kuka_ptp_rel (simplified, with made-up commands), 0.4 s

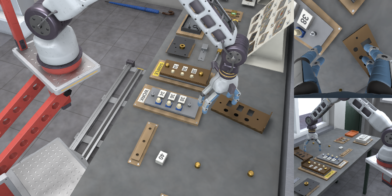R joints 61 50 86 3 46 -40, 571 -550 69, 2 5 -100, 92 -40 0, 107, tips 18 -62 147, 18 61 147, -18 61 147, -18 -62 147. Torso joints 459. Base. Camera -115 -864 830, 49 49 -72, 71 -70 1

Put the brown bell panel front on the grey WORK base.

PTP_REL {A1 -1.90, A2 3.81, A3 -8.33, A4 -1.86, A5 3.98, A6 -12.91}
GRIP(107.5)
